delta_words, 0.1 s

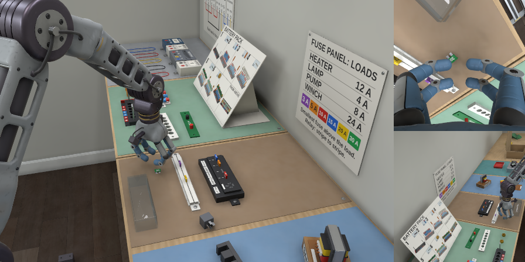R -133 646 896, 2 100 6, -87 -1 49, 21, tips 18 -19 130, 18 18 130, -18 18 131, -18 -19 130. Base. Camera 681, 0 52 85, 100 1 0

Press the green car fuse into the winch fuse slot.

R right 2 up 5 away 7 tipaway 6 ccw 21 tipright 3 open 1t500501501i500500500m500500500r500500500 B500500500
